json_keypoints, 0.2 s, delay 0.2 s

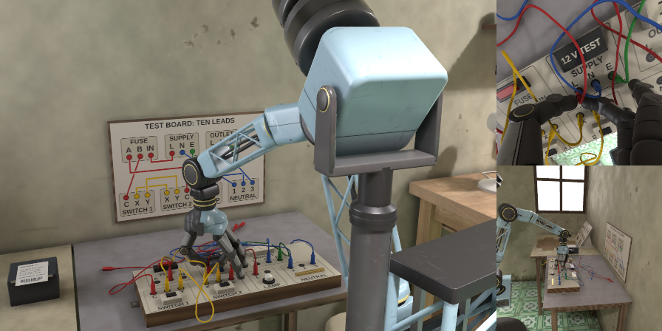R 628 92 885, 2 -4 -100, -66 -75 2, 4, tips 0 -15 159, 30 95 176, 0 13 161, -30 95 176. Camera -469 645 1519, 82 -51 -27, -53 -85 0
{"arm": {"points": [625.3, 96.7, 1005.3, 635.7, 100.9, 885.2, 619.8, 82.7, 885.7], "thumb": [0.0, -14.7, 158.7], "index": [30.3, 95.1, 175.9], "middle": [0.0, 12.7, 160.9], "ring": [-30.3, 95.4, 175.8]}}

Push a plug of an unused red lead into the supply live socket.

{"arm": {"points": [625.3, 96.6, 1005.8, 633.8, 99.2, 885.7, 620.6, 84.2, 886.1], "thumb": [0.0, -2.0, 149.8], "index": [30.3, 98.6, 174.4], "middle": [0.0, -8.8, 146.9], "ring": [-30.3, 98.9, 174.3]}}
